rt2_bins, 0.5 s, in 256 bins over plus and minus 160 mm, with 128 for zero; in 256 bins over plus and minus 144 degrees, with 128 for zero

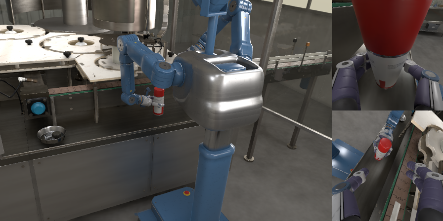R 493 -117 336, 0 70 -72, 82 41 39, 85, tips 0 -52 146, 12 51 147, -12 51 147. L 458 46 120, 16 -93 -35, -99 -17 0, 56, tips 0 36 144, 12 -36 146, -12 -38 146. Camera -998 793 905, 78 -43 -46, -45 -89 7

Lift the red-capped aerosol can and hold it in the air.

0 108 167 72 144 148 119 82 128 128 128 128 128 128 128 128 128 128 126 128 128 128 128 173 128 128 128 128 128 128 128 128 128
